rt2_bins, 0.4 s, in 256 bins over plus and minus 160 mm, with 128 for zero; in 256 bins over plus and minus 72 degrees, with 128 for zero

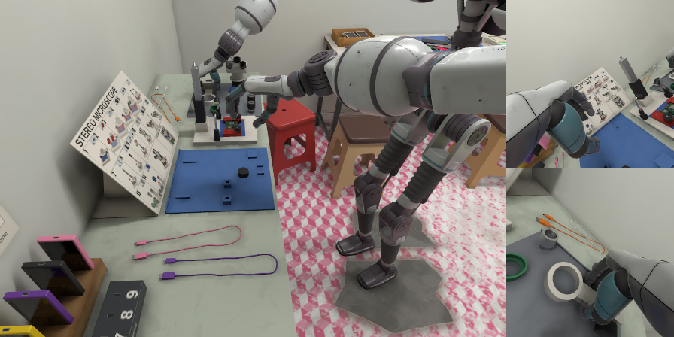R 659 -617 829, -4 -17 -98, 96 -29 1, 33, tips 21 29 153, 34 82 155, 9 83 154. L 658 -26 1026, 36 -21 -91, -79 45 -42, 47, tips 21 -24 153, 34 -92 155, 9 -92 154. Base. Camera 882 694 1478, -24 -72 -65, -95 32 -1

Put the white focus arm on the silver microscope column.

0 128 128 133 128 128 128 223 130 146 122 127 118 125 128 120 124 128 128 128 128 128 128 154 128 128 128 128 128 128 128 128 128 128 128 128
